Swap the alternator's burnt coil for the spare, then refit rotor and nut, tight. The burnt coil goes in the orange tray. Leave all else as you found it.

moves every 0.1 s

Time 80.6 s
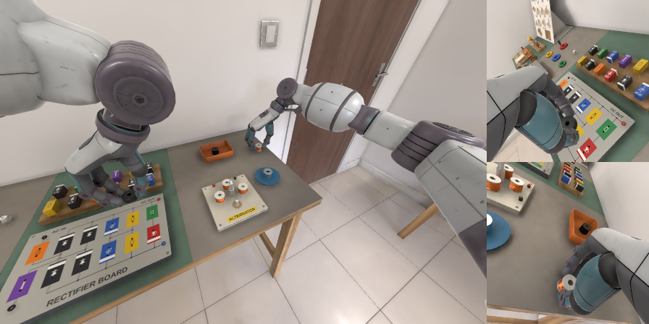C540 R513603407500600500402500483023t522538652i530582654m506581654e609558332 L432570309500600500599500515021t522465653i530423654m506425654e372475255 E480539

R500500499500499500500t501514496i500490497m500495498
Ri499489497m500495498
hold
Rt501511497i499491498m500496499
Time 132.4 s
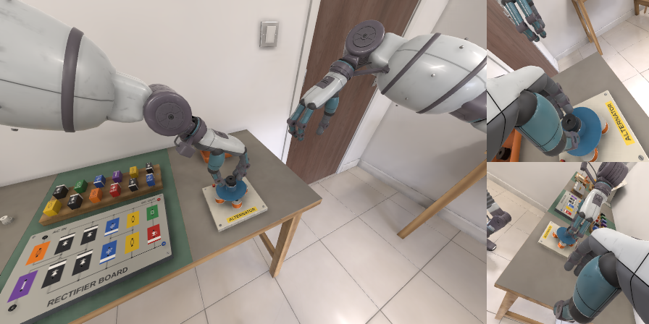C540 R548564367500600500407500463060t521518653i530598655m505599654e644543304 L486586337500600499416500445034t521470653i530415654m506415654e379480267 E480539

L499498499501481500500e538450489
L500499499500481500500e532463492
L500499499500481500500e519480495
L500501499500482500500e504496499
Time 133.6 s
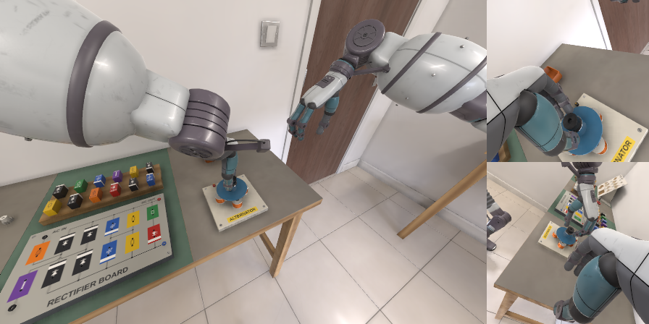C540 R548564367500600500407500463060t521518653i530598655m505599654e644543304 L485586336501600500508500400034t521470653i530415654m506415654e388477273 E480539

L502501499500445501500e547500533
L502501499500445501500e532532542
L500503499499445501500e525549545
L499503499499444501500
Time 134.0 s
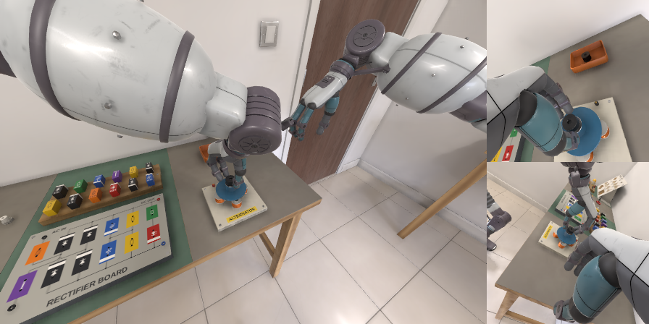C540 R548564367500600500407500463060t521518653i530598655m505599654e644543304 L485586336502600501576499435034t521470653i530415654m506415654e401486287 E480539

L501502499499443502500e542515528
L503500498498443502500e544501519
L503500498498451501500
L501500499499467501500e521499507
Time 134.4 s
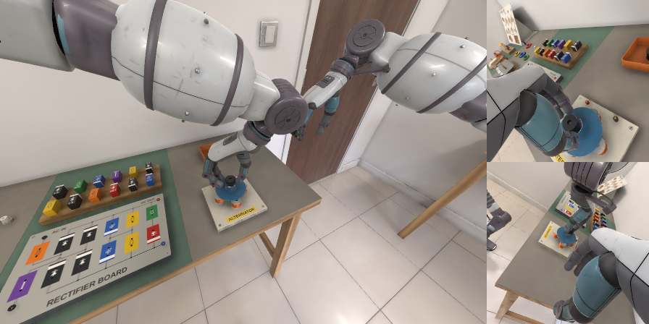C540 R548564367500600500407500464060t521518653i530598655m505599654e643543304 L485586335500600501600500501035t521470653i530415654m506415654e414490296 E480539

L500501500499480501500
L501501500499486500500e524476495
L502501499499487500500e539453485
L501497500500486500500e545447480
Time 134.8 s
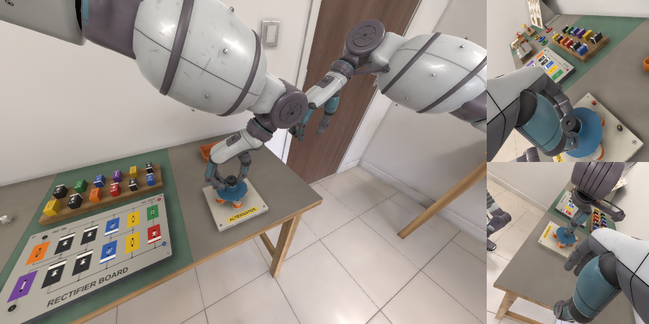C540 R548564367500600500407500463060t521518653i530598655m505599654e644543304 L486586335500600500597500522035t521470653i530415654m506415654e425481294 E480539

L501497500500486500500e542459482
L500499501500486500500e538469485
L499500501500488500500e533477488
hold
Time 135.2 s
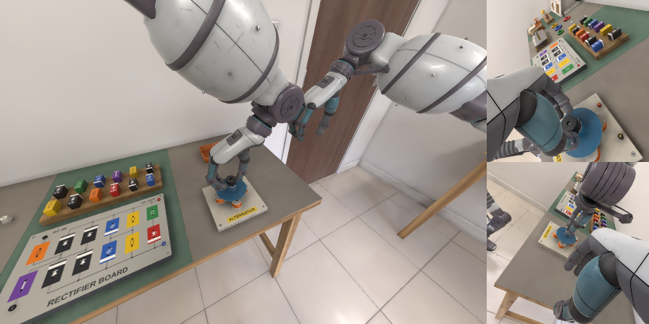C540 R548564367500600500407500463060t521518653i530598655m505599654e644543304 L486586335499600501592500540035t521470653i530415654m506415654e441468287 E480539

hold
hold
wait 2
Li500499500
Lt500496500i500502500m500503500
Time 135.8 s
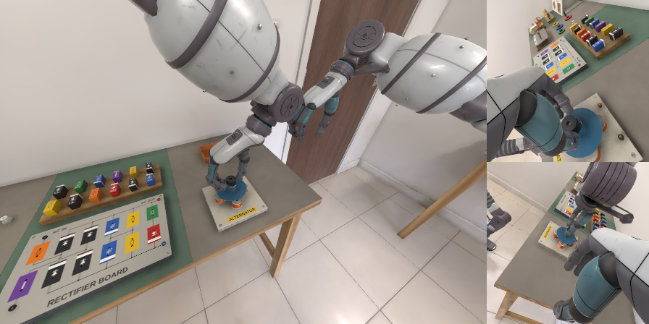C540 R548564367500600500407500463060t521518653i530598655m505599654e644543304 L486586335499600500592500540035t521470653i530415654m506415654e442467287 E480539

L500500500500501500500t500495500i500503500m500504500
hold
L500500500500502500500t500501500i500503501m500504501e494504502
L500500500500502500500i500503501m500504501e490506503
